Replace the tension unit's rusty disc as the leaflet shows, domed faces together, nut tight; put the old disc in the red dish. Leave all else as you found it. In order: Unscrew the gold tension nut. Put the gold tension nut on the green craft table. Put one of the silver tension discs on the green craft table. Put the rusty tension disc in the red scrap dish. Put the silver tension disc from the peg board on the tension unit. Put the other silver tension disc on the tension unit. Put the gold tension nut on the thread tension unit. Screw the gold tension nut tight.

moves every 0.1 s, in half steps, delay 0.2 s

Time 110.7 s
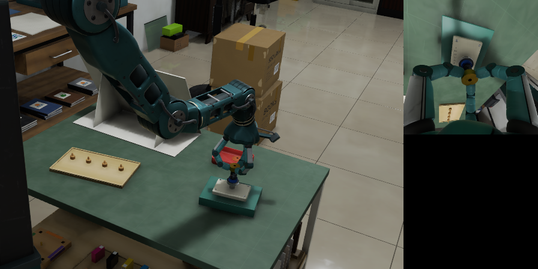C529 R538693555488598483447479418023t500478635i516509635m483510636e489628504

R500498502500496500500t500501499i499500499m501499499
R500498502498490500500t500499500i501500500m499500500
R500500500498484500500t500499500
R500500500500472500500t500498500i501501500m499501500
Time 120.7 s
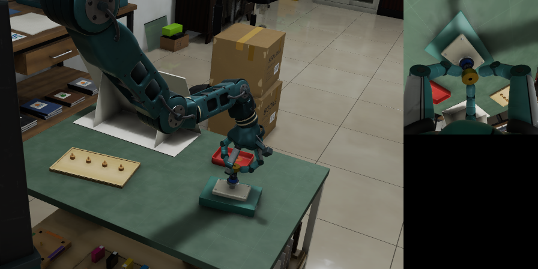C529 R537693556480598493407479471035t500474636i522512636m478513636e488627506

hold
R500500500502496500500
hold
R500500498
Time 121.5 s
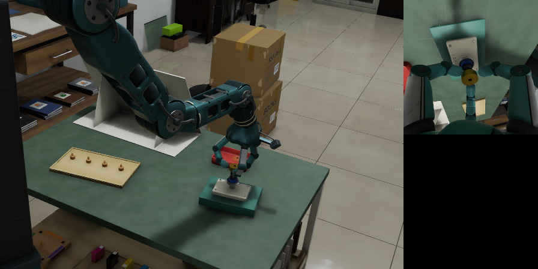C529 R538693556483598489419480445027t500478637i518510636m481511637e488627505

R496500498498526500500t500502497i496498496m504497496
R496502498498562500500t500509492i488493488m512493488
R496502500500598502500t500516489i482490483m519489482
R498500502500616500500
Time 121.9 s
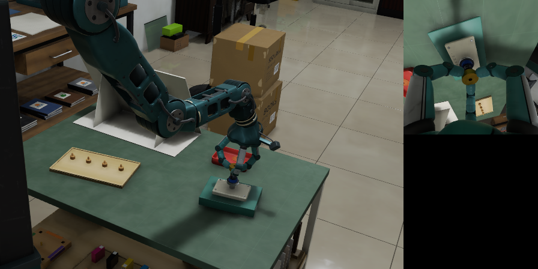C529 R538694556480598495405479476023t500479635i516509635m483510636e488627506

R498498502500620498500t500513492i483490487m518489485
R500496502500620498500
R500496502500620500500
R500498502498620500500
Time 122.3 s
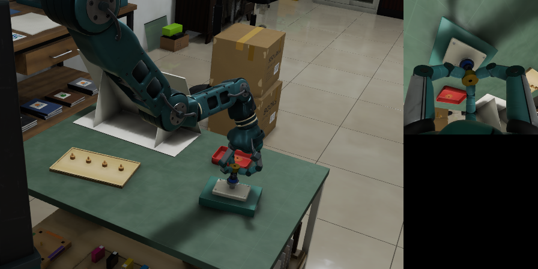C529 R538694557483598513421479558023t500479635i516509635m483510635e490624510

R502498502498620500500
R502496502500618500500
R502496500500618500500
R502498500500620500500
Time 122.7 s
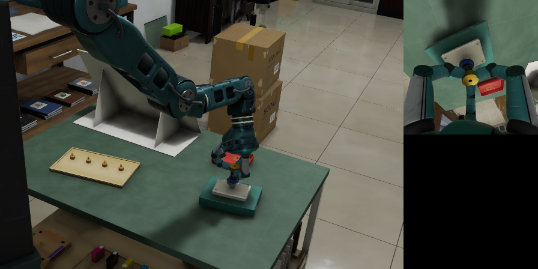C529 R538694557497598521485479597023t500479635i516509635m483510635e495618514

R502498498500620500500
R502496498500618500500
R502498498500620500500
R502498496502620500500
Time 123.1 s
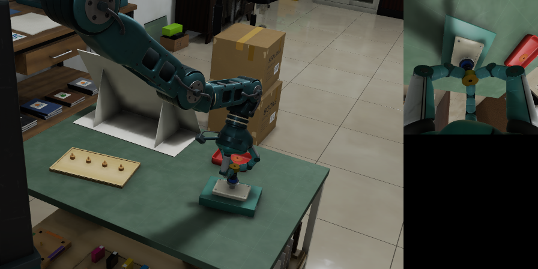C529 R539694557516598513573480565023t500480635i516509635m483510635e499614515

R502498496502620498500
R502498496500620498500
R500498496502620500500
R500498494502620500500
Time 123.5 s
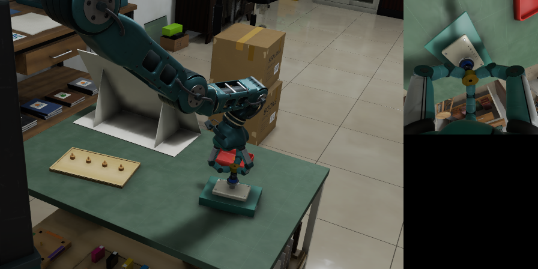C529 R539694556521598495597479485023t500480635i516509635m483510635e499616512

R498498494502620498500
R498498494502620498500
R496498496502622498500t500512493i483490486m518489484
R496498496500622498500
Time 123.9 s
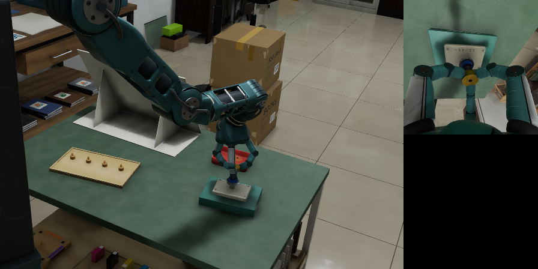C529 R539694555509598481549479416022t500479634i516509635m484509635e495622507

R498498500500622496500
R500496500500622496500
R500498500500612496500i483489485m516490485
R502498498500572496500i481488483m515490486
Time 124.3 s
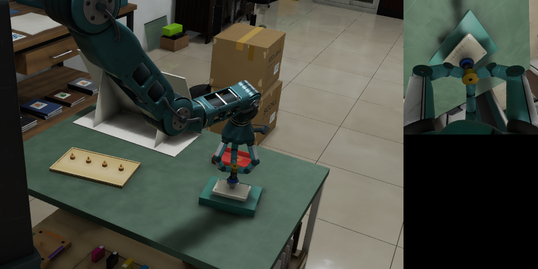C529 R538694556491598480467478408023t500479635i518510636m485509634e491626504

hold
R500498500500506496500i482489485m517489485
hold
Rt500510495i487491489m513491489
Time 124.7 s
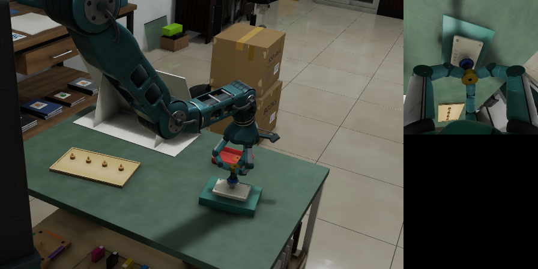C529 R538694555489598482448479417023t500479635i516509635m484509635e489627504

R500498500500502500500t500503499i495497497m505497497
Rt500499500i500500501m500500501
Rt500499500i501501500m499501500
Rt500499499i501501499m498501499
